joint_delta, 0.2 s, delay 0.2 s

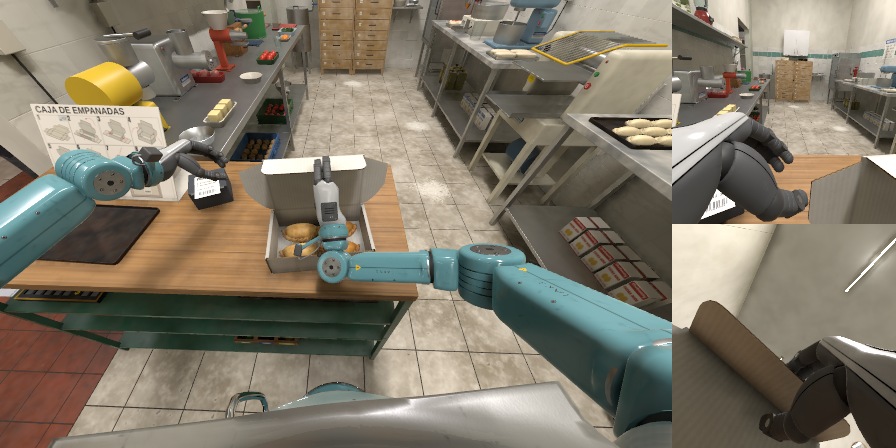R joints 55 13 -92 83 -74 -86 110, 566 -12 223, 100 1 -5, 5 1 100, 39, tips 15 22 125, 22 76 125, 4 76 124. L joints 53 56 -47 98 64 -36 58, 601 230 231, 27 -68 -68, -96 -19 -18, 34, tips 15 -22 124, 21 -71 125, 4 -71 125. Torso joints 385. Base. Camera 120 -7 558, 65 -6 -76, -9 -100 0

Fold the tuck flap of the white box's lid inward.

R499535539648601516371496t499500500i499497500m500494500 L500500500500500500500499t500500500i500500500m500500500 B500500500
